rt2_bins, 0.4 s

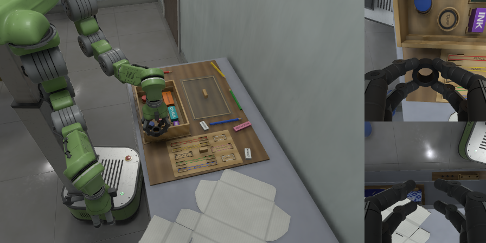R 279 -542 137, 0 0 -100, -26 97 0, 25, tips 18 -21 146, 18 20 147, -18 20 147, -18 -21 146. L 404 -184 123, -3 -2 -100, 96 27 -3, 16, tips 19 17 146, 18 -16 146, -18 -16 146, -18 17 145. Base. Camera 527 -892 964, -2 67 -74, 100 2 0

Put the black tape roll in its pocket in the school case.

0 128 128 128 128 128 128 205 128 128 128 128 128 128 128 128 128 128 128 128 143 187 127 128 132 128 252 128 128 128 128 125 129 128 125 129 128 129 129 128 128 128
